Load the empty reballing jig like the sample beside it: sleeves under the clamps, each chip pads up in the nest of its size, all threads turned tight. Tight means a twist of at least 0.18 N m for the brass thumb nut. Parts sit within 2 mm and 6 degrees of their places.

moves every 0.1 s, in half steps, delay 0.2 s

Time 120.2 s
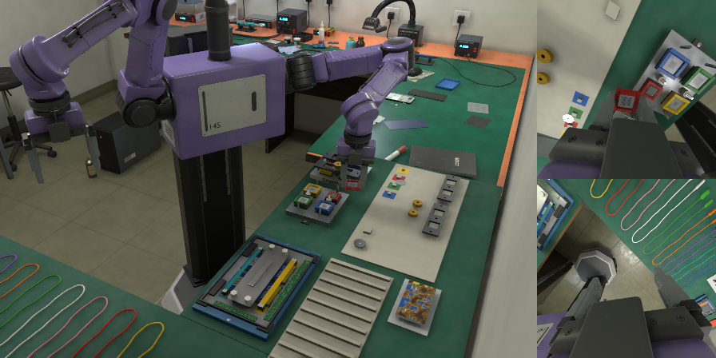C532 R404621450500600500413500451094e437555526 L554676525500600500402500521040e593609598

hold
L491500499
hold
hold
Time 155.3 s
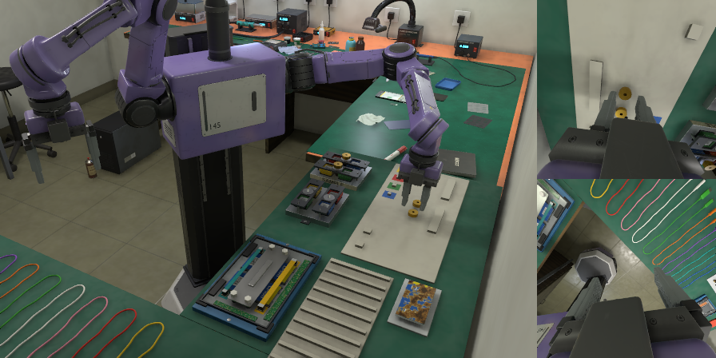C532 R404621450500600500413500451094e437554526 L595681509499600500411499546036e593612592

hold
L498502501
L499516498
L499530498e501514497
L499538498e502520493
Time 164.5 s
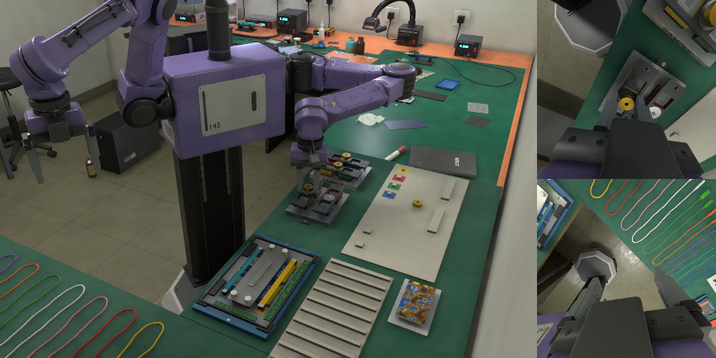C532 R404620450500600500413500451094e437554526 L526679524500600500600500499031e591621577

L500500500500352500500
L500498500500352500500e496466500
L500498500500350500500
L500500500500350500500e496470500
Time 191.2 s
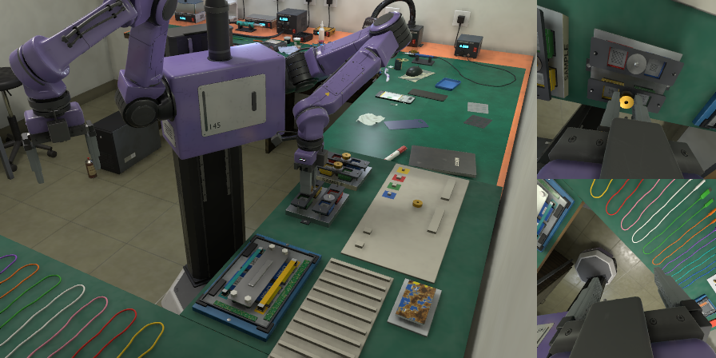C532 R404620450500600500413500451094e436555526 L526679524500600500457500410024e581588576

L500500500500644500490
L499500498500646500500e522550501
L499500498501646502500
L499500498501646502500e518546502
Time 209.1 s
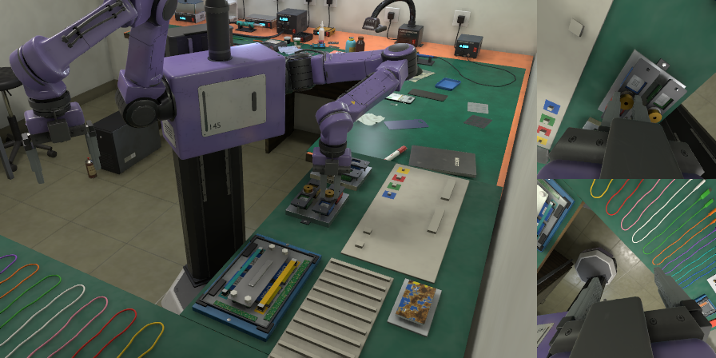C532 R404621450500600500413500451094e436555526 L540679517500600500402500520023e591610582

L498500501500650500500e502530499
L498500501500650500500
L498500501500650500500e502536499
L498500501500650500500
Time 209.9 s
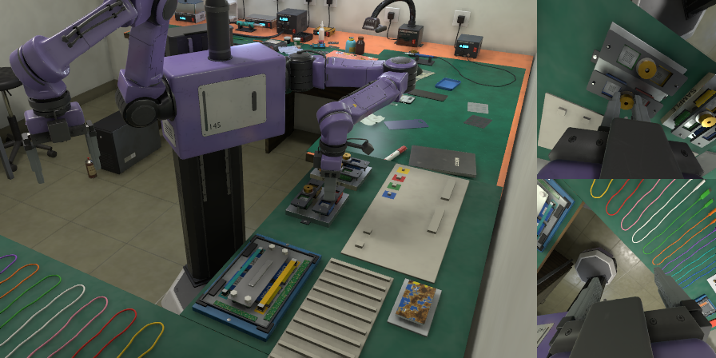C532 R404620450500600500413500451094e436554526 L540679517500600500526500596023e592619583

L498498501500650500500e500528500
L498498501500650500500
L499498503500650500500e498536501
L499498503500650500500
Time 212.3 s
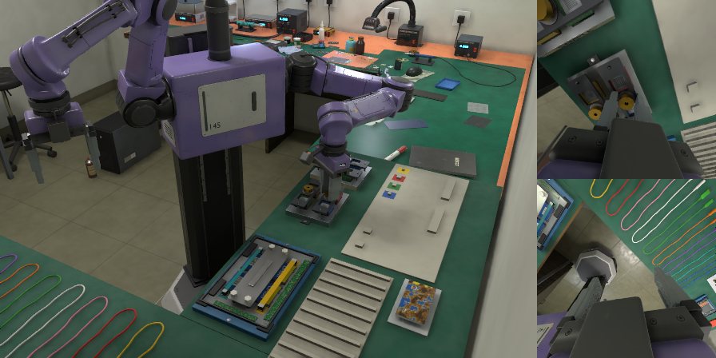C532 R404621450500600500413500451094e437555526 L540679517500600500552500414031e592633583

L500500500500350500500
L498500501500350500500
L500498500500350500500e503470501
L500498500500350500500
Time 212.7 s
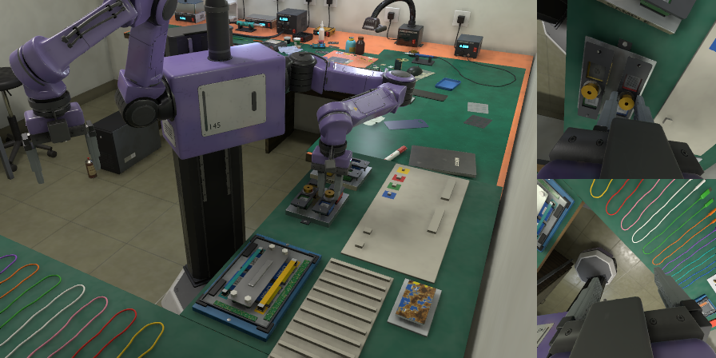C532 R404621450500600500413500451094e437555526 L540679517500600500597500477031e592629583

L500500500500350500500
L500500500500350500500e499474498
L500500500500350500500
L500500500500350500500
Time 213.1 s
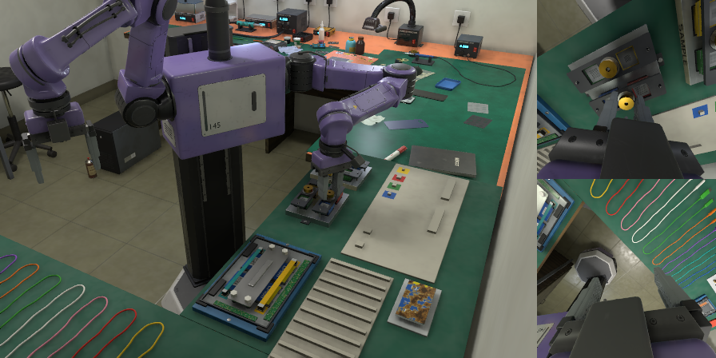C532 R404620450500600500413500451094e437554526 L540679517500600500583500555031e592624583

L500500500500350500500e497472497
L500500500500350500500
L500500500500350500500e497474497
L500498500500352500500
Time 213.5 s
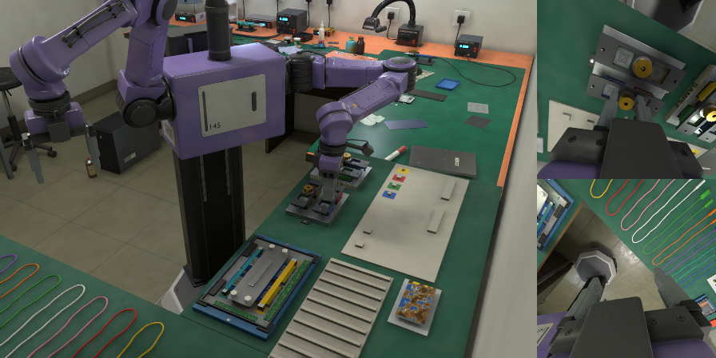C532 R404621450500600500413500451094e436555526 L540679517500600500516500599031e592619583

L500498500500352500500e497472497
L500500500500350500500
L500500500500350500500e494472496
L500500500500350500500
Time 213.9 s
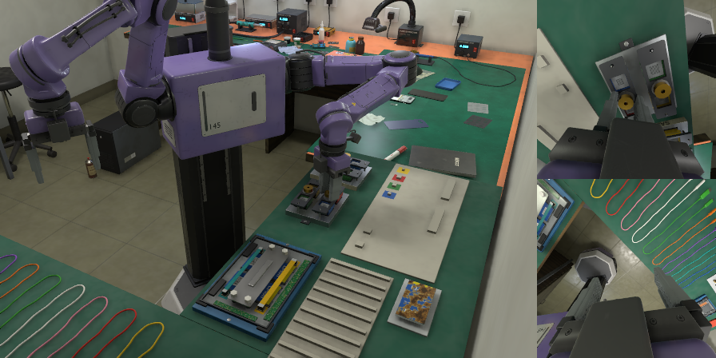C532 R404620450500600500413500451094e436555526 L540679517500600500439500579031e592614582

L501500502500350500500e496474501
L501500502500350500500
L499500503500350500500
L500498500500350500500e494466500
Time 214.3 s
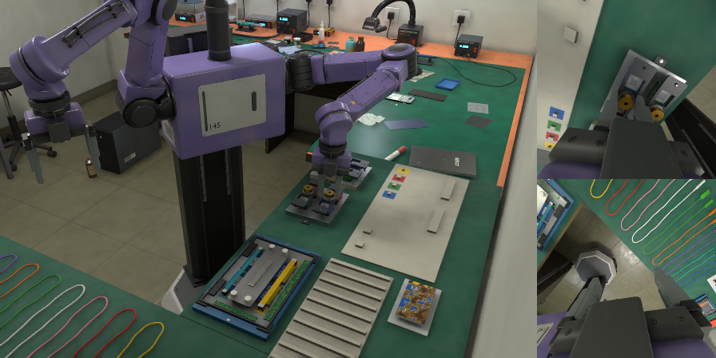C532 R404621450500600500413500451094e437555526 L540679517500600500400500509031e591609582

L499498498500350500500
L500500500498350501500e491470499
L500500500500350500500
L500500500500374500500e491472499
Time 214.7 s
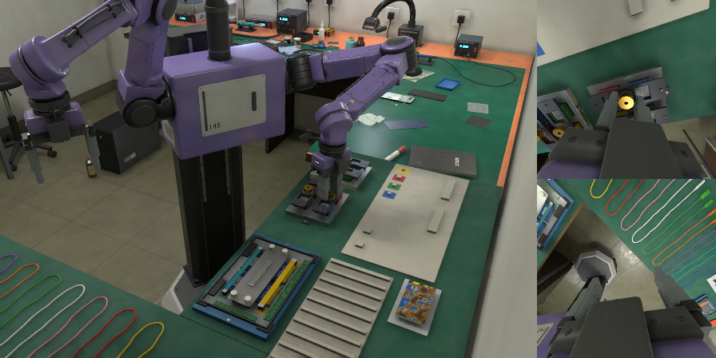C532 R404620450500600500413500451094e436555526 L540679517500600500425501434031e590604582

L500498500500418500500
hold
hold
hold
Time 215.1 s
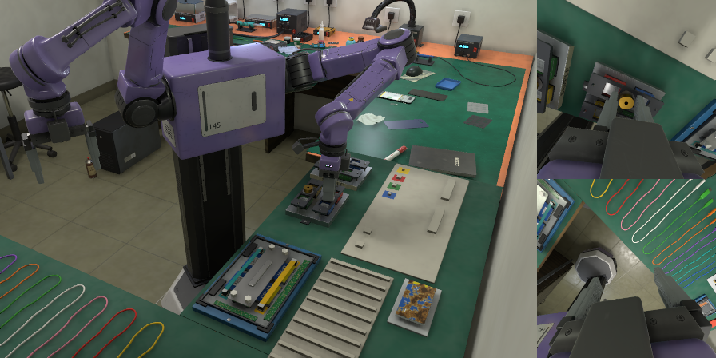C532 R403621450500600500413500451094e437555526 L540679517500600500480500402031e588599581

L500500500
L500500500500500500485
hold
hold
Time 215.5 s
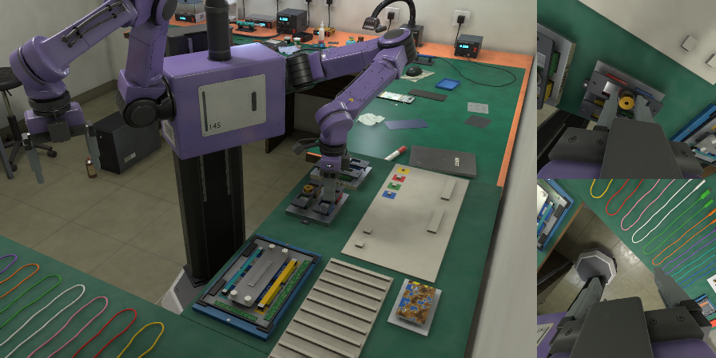C532 R404620450500600500413500451094e436555526 L540679517500600500483500402029e588599581

hold
L500500500500508500500
L500500500500546500500
L500500500500590500500e510524503
L500500500500626500500
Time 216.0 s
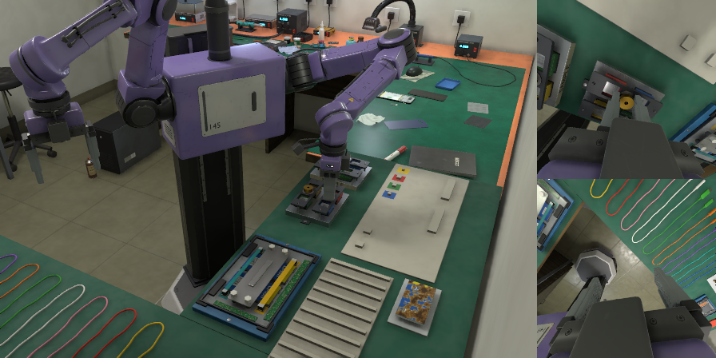C532 R404621450500600500413500451094e436555526 L540679517500600500481500402024e588599581

L500500500500642500500e512538504
L500500500500648500500
L500500500500650500500e510536503
L500500500500650500500
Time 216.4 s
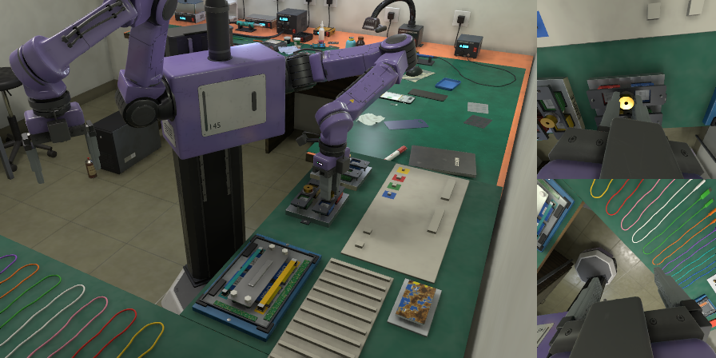C532 R404621450500600500413500451094e436555526 L540679517500600500425500434024e589603582

L498500501500650500500e510538505
L498500501500650500490
L498500501500650500500e508538504
L498500501500650500500
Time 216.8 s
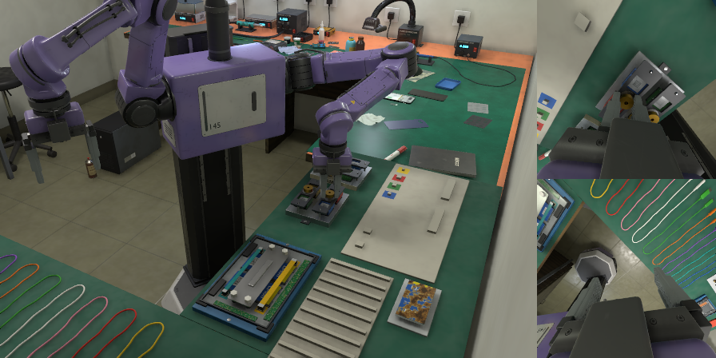C532 R404621450500600500413500451094e436555526 L540679517500600500400500510023e591608582

L498500501500650500500
L498500501502650499500e504530499
L498500501502650499500
L498500501502650499500e504534500
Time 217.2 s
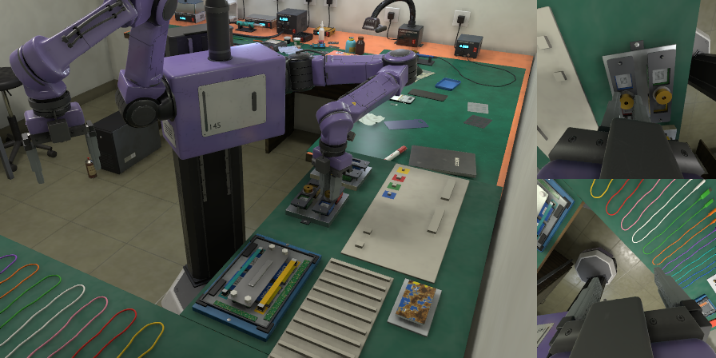C532 R404621450500600500413500451094e436555526 L540679517500600500439500579023e592613583

L498500501500650500500
L498500501500650500500
L498500501500650500500e502532499
L498500501500650500500
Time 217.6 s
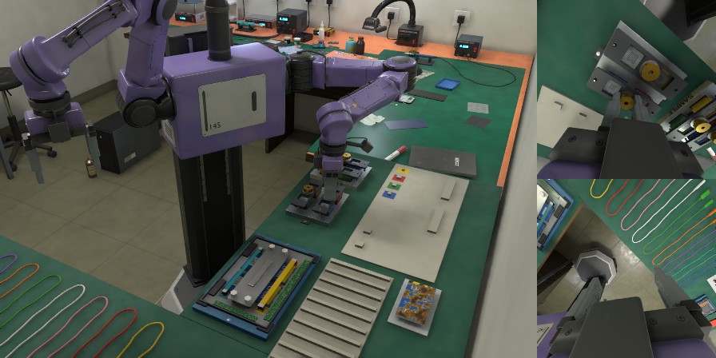C532 R404621450500600500413500451094e436554526 L540679517500600500517500599023e592618583

L498500501500650500500
L498500501500650500500e500528500
L498500501500650500500
L499500503500650500500e498534501
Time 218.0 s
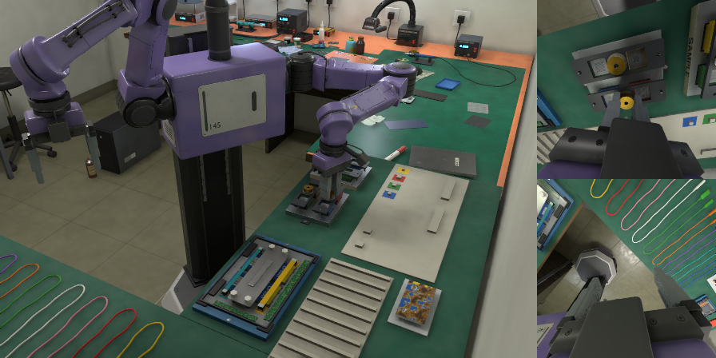C532 R404621450500600500413500451094e436554526 L540679517500600500583500555023e593623583

L499500503500650500500
L499500503500650500500e495534498
L499500503500650500500
L499498503500650500500e495534498
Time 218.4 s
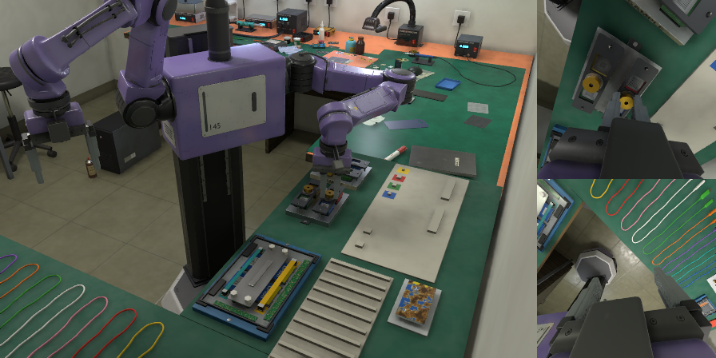C532 R404620450500600500413500451094e436555526 L540679517500600500597500476023e592627583

L499498503500642500500
L499498503500604500500
L501498502500560500500
hold
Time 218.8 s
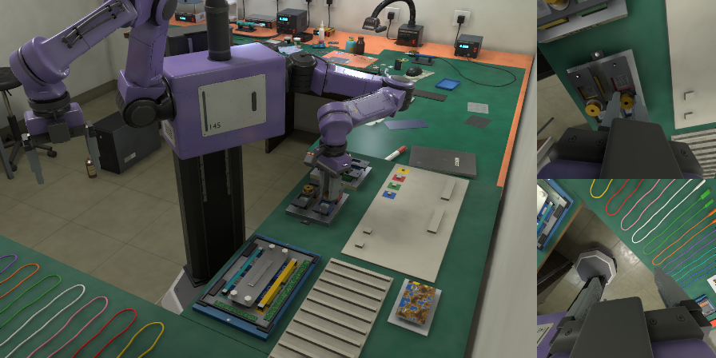C532 R404621450500600500413500451094e436555526 L540679517500600500551500414023e592632583

hold
hold
hold
L501498502500500500510
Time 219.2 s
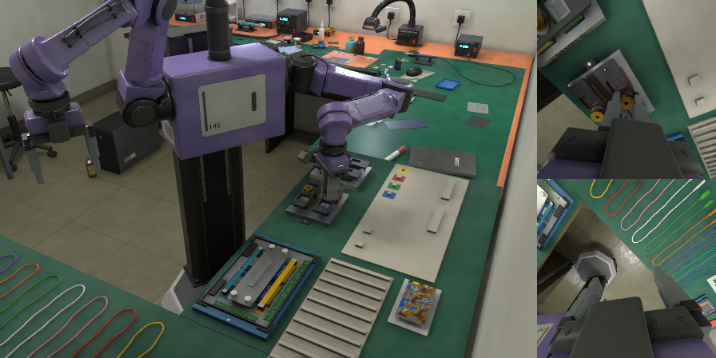C532 R404621450500600500413500451094e436555526 L540679517500600500535500406023e592634583

L501498502500500500508
hold
hold
L499500498500474500500
L499500498500432500500e502488499
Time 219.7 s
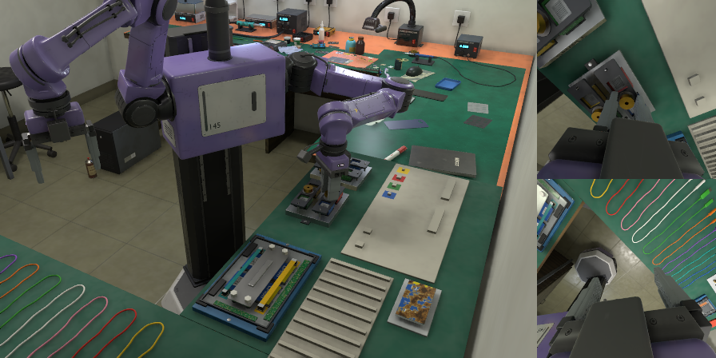C532 R404620450500600500413500451094e436555526 L540678517500600500534500406031e592634583

L500500500499390498500
L500500500500364500500e501476497
L500500500500354500500
L500500500500350500500
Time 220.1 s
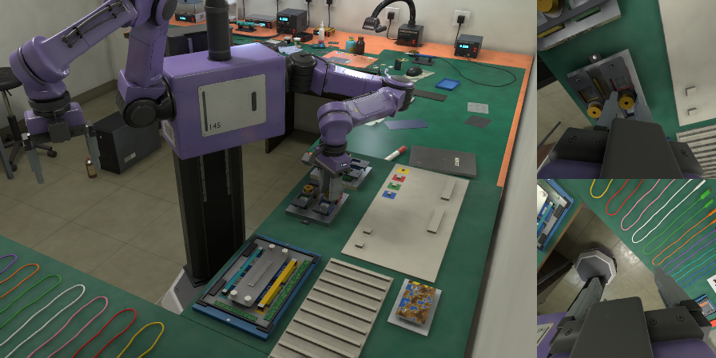C532 R404621450500600500413500451094e436555526 L540679517500600500559500419031e592632583

L500500500500350500500e502470499
L500500500500350500500
L498500501500350500500e503476501
L500500500500350500500
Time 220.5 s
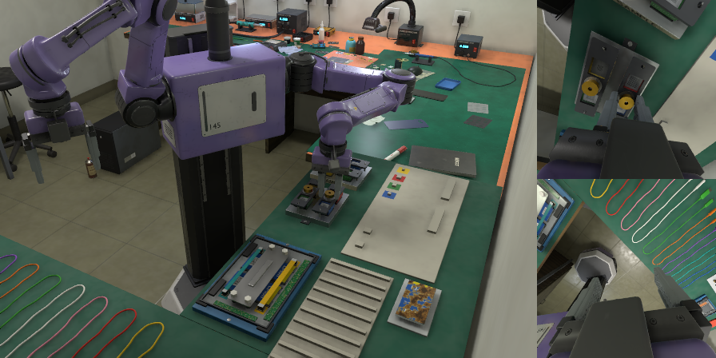C532 R404621450500600500413500451094e436555526 L540679517500600500599500486031e592627583

L500500500500350500500
L500498500500350500500e500470500
L500498500500350500500
L500498500500350500500e501476502
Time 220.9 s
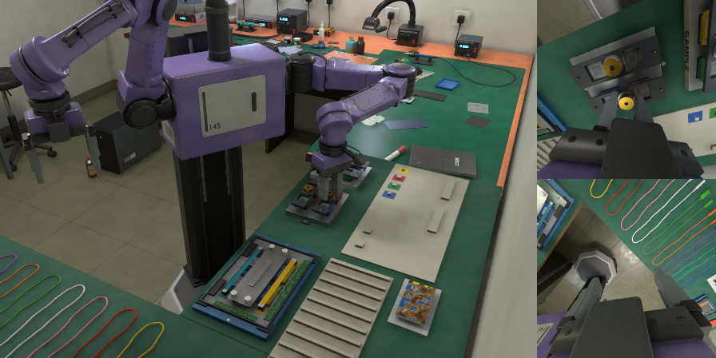C532 R404621450500600500413500451094e436555526 L540679517500600500577500563031e592622583

L500500500500350500500
L500500500500350500500e497474497
L498500501500350500500
L498500501500350500500e497472499
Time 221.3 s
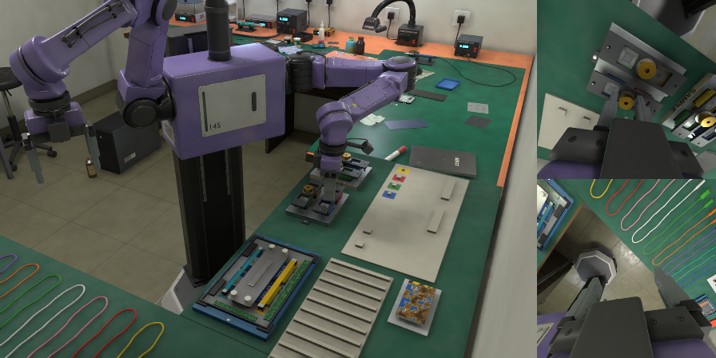C532 R404620450500600500413500451094e436555526 L540679517500600500506500600031e592618582

L501500502500350500500
L500500500500350500500e495470498
L500500500500350500500
L500500500500350500500e496472500
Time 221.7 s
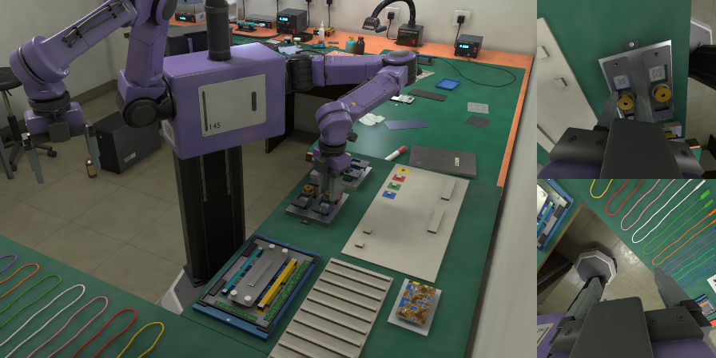C532 R404621450500600500413500451094e436555526 L540679517500600500431500573031e592613582

L500498500500350500500
L500498500500350500500e496472501
L500500500500350500500
L500500500500350500500e494470500
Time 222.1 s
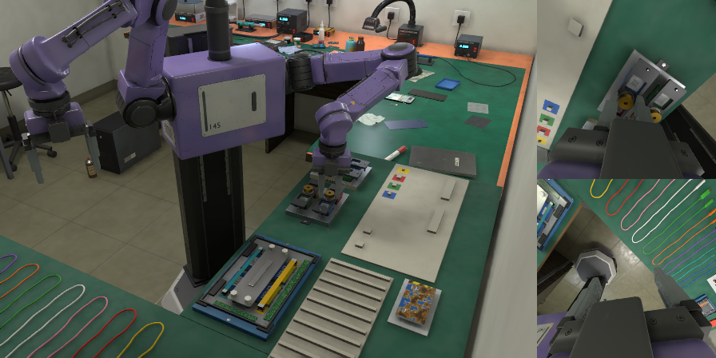C532 R404621450500600500413500451094e436555526 L540679517500600500400500499031e591608582

L500500500500350500500
L500498500500352500500e489466500
L500498500500376500500
L500500500498418501500
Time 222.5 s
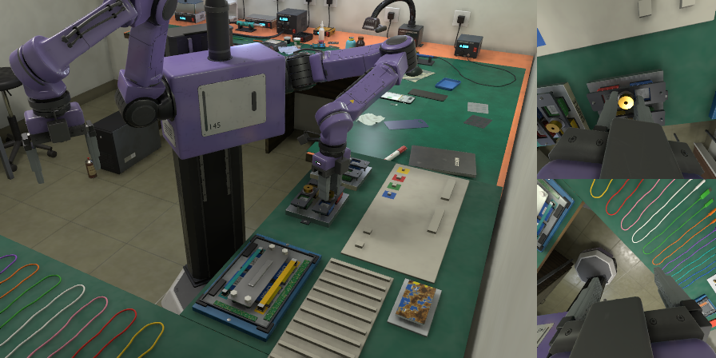C532 R404621450500600500413500451094e437555526 L540679517500600500433500426031e589603581

hold
hold
hold
hold
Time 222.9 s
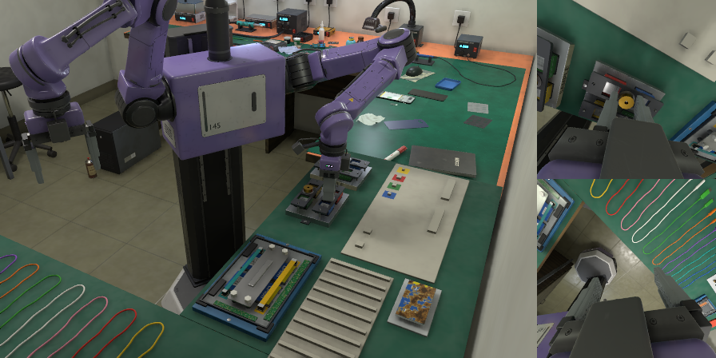C532 R403621450500600500413500451094e436555526 L540679517500600500481500402031e588599581

L500498500500500500485
hold
hold
hold
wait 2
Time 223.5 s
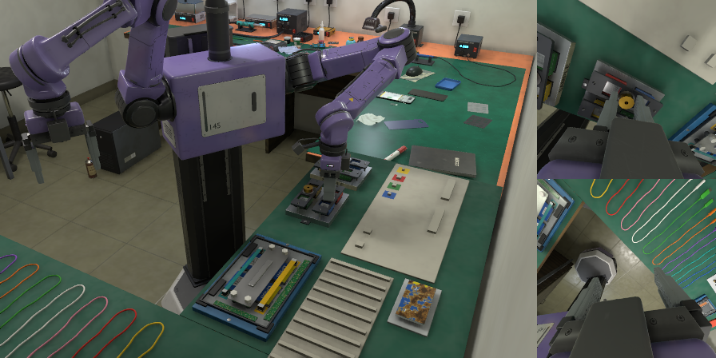C532 R404621450500600500413500451094e436555526 L540679517500600500483500401030e588599582

L500500500500508500500
L500500500500546500500e504512499
L500500500500590500500e509526501
L500500500500626500500
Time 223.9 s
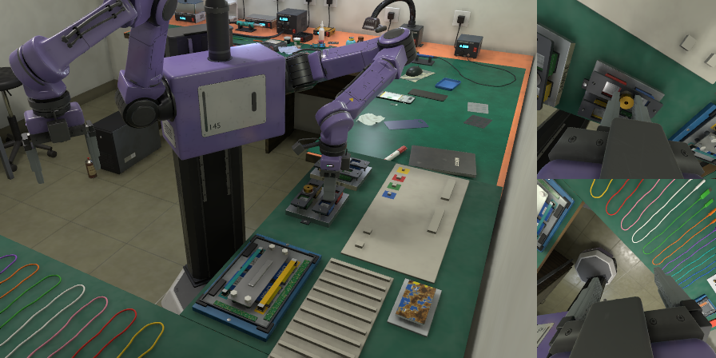C532 R404621450500600500413500451094e436555526 L540679517500600500481500402024e588599582

L500500500500642500500e511538502
L500500500500648500500
L500500500500650500500e508538499
L500500500500650500500
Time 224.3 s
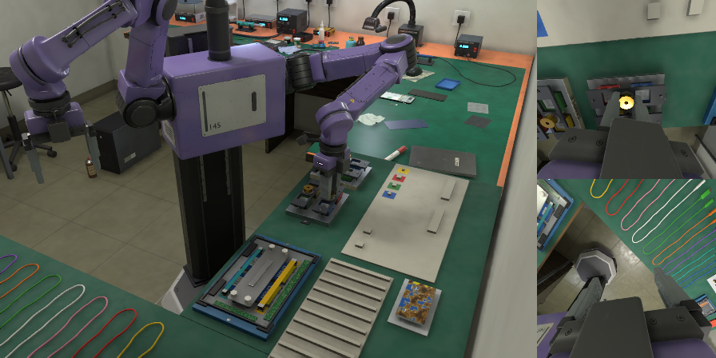C532 R404621450500600500413500451094e436555526 L540679517500600500425500434024e590603582

L500500500500650500500e506536500
L498500501500650500500
L498500501500650500500e507536502
L498500501500650500500
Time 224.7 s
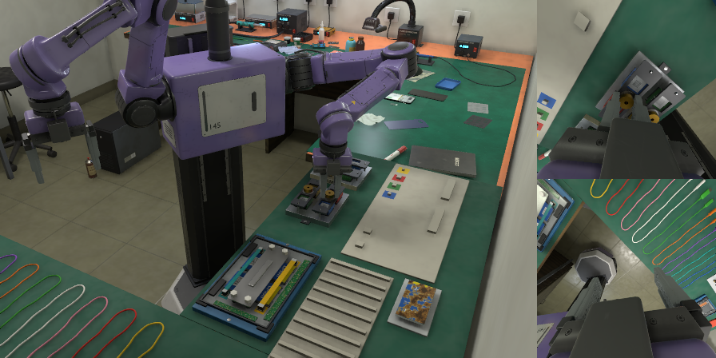C532 R404621450500600500413500451094e436555526 L540679517500600500400500510024e591608582

L498500501500650500500
L498500501500650500500e505532502
L498500501500650500500
L498500501500650500500
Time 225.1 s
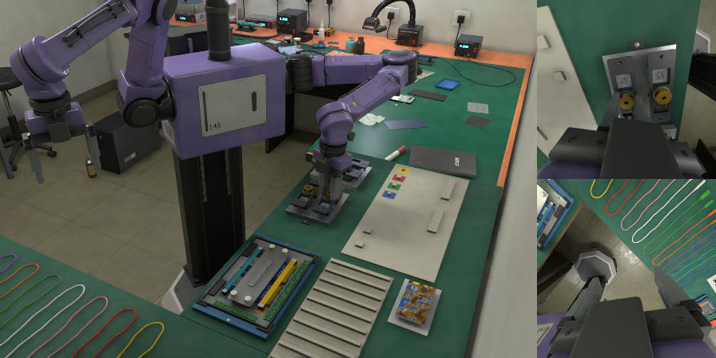C532 R404620450500600500413500451094e436555526 L540679517500600500439500579024e592613582

L498500501500650500490e503530501
L498500501500650500500
L498500501500650500500e503534501
L498500501500650500500
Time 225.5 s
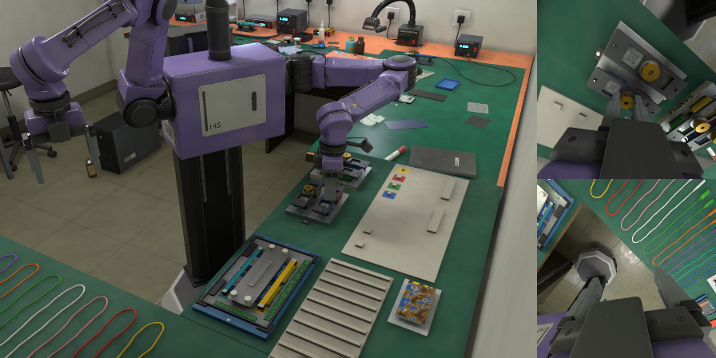C532 R404621450500600500413500451094e436555526 L540679517500600500517500599023e592618582

L498500501500650500500e501532502
L498500501500650500500
L498500501500650500500e497532499
L498500501500650500500
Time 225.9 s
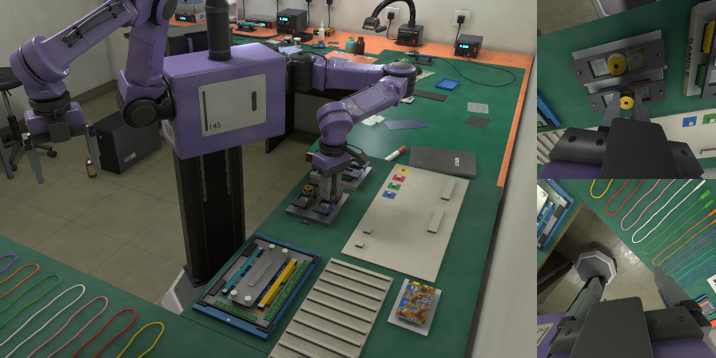C532 R404621450500600500413500451094e436554526 L540679517500600500583500555023e593623583

L498500501500650500500e497532499
L498500501500650500500
L498500501500650500500e498532501
L498500501500650500500e495536498
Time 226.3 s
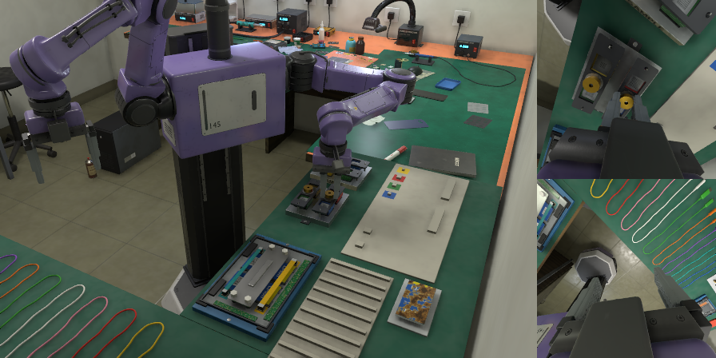C532 R404621450500600500413500451094e437554526 L540679517500600500597500477023e592627583

L498500501500644500500
L498498501500606500500
hold
hold
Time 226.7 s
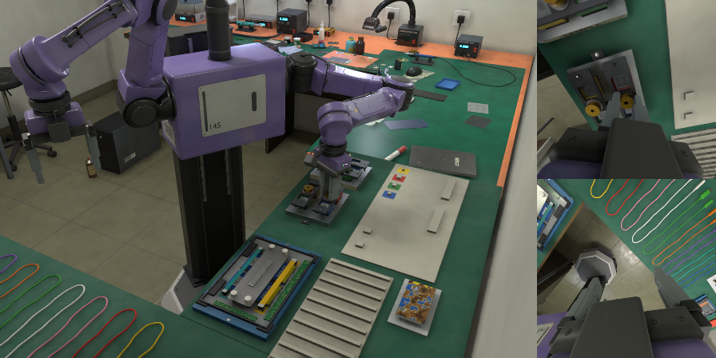C532 R404620450500600500413500451094e436555526 L540679517500600500551500414023e592633583

hold
hold
hold
L498498501500500500510
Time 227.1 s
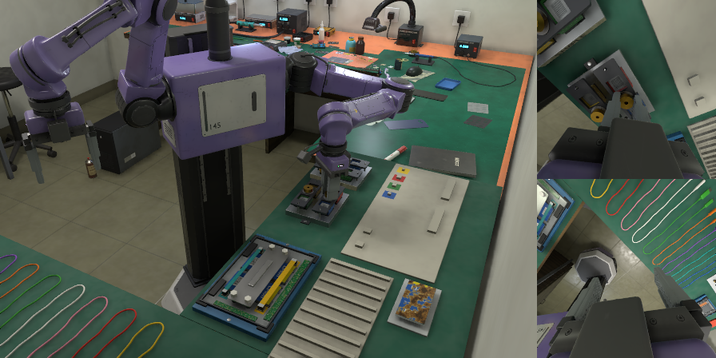C532 R404621450500600500413500451094e436555526 L540679517500600500535500406023e592634583

L498498501500500500508
hold
hold
L503502501500476500500
L503502501500432500500e503486503
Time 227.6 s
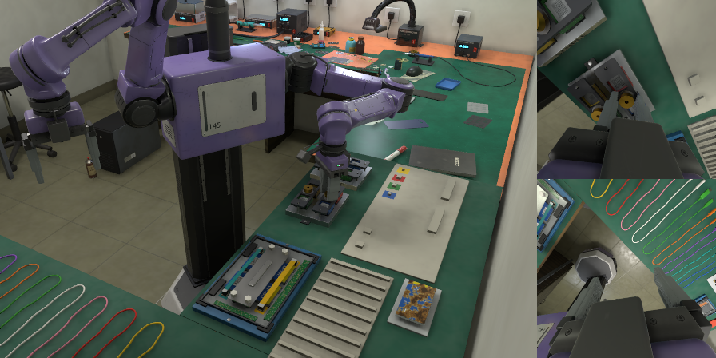C532 R403621450500600500413500451094e436555526 L540678517500600500535500406031e592634582

L502500499500390500500
L500500500500364500500e501474497
L500498500500354500500
L500500500500352500500e502474499
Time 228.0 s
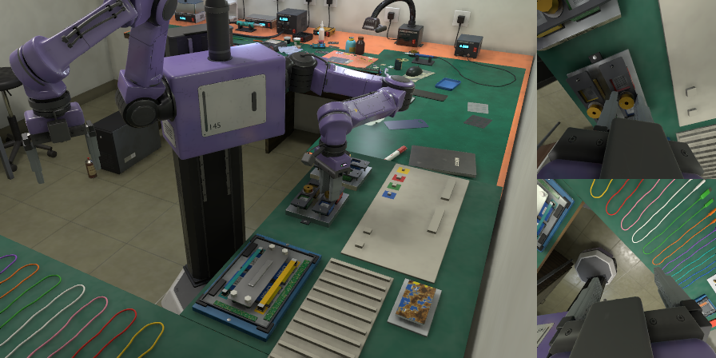C532 R404621450500600500413500451094e436555526 L540679517500600500559500419031e592632583

L500500500500350500500
L500500500500350500500e502472499
L500498500500350500500
L500498500500350500500e500474500
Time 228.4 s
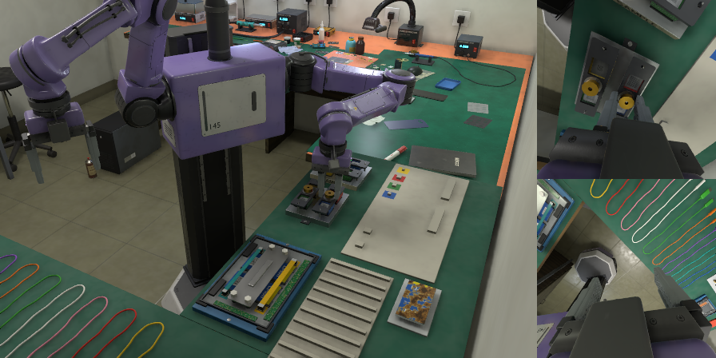C532 R404621450500600500413500451094e437555526 L540679517500600500599500486031e592627583

L500498500500350500500
L500500500500350500500
L500500500500350500500e500474500
L500500500500350500500
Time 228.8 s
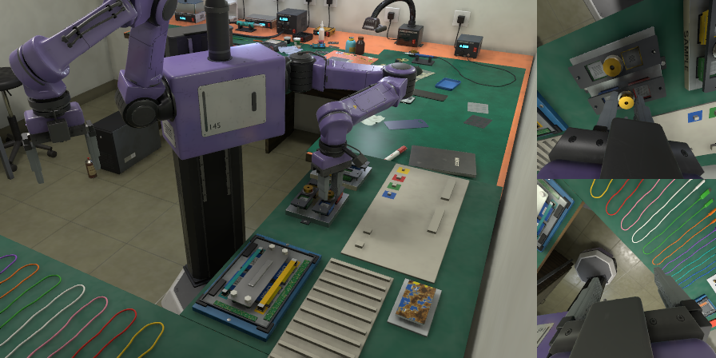C532 R404620450500600500413500451094e436555526 L540679517500600500577500563031e593623583

L498500501500350500500
L501500502500350500500e498472501
L500500500500350500500
L500500500500350500500e498472501
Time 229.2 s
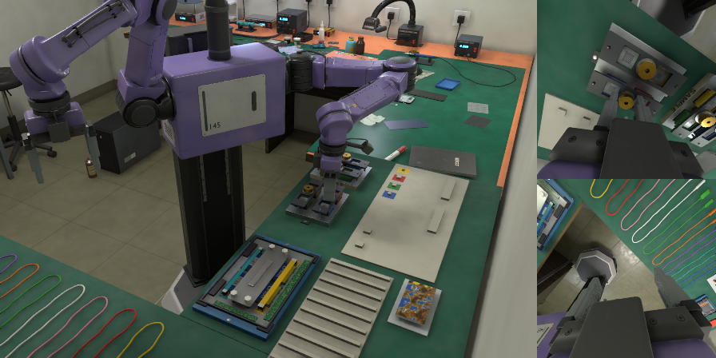C532 R404621450500600500413500451094e436554526 L540679517500600500506500600031e592618582

L500498500500350500500
L500498500500350500500e495470498
L500500500500350500500
L500500500500350500500e496474500
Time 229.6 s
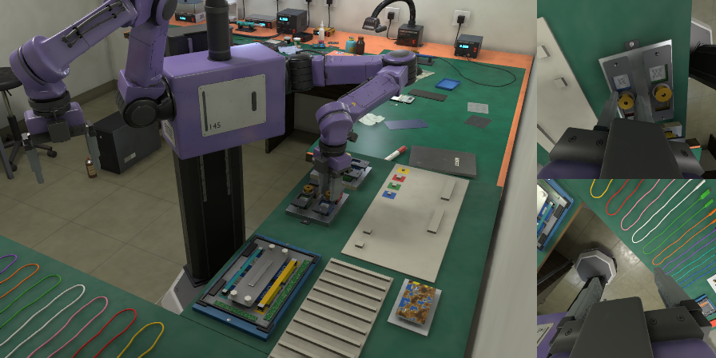C532 R404620450500600500413500451094e436555526 L540679517500600500431500573031e592613582

L500500500500350500500
L500500500500350500500e492470496
L500500500500350500500
L500500500500350500500e490466497
